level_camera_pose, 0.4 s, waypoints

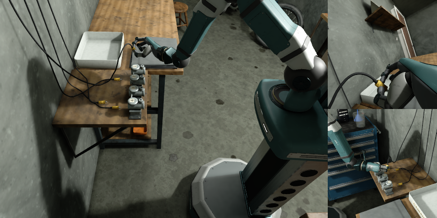R -118 591 883, -93 37 -2, -14 -30 94, 1, tips 18 35 106, 22 57 108, 6 45 63. Base. Camera 771, 3 74 67, 100 -4 0
R470648471407537498486470594001t500500500i500500500m500500500 B500500500

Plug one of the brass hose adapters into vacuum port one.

R477652475401512500498481598000t503511495i499490494
